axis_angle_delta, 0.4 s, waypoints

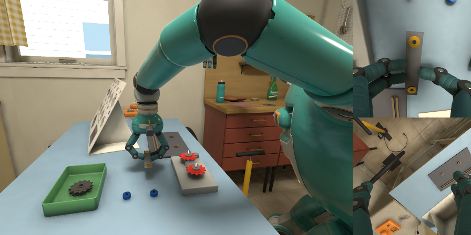R 478 -167 341, 0 0 -100, 0 100 0, 126, tips 0 -75 146, 12 74 147, -12 74 147. L 536 303 48, 1 0 -100, 82 58 0, 16, tips 0 18 129, 12 -15 131, -12 -15 131. Base. Camera 253 725 318, 40 -88 -26, -91 -42 3

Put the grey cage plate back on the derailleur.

right position: 0.0 0.0 0.0; rotation: -0.74 0.43 -0.51 0.1
left position: -6.0 -2.4 3.7; rotation: -0.20 -0.10 0.98 0.3; gripper: 0.1; thumb: 0.0 -0.3 -0.1; index: 0.0 0.2 0.0; middle: 0.0 0.2 0.0
base: 0.0 0.0 0.0
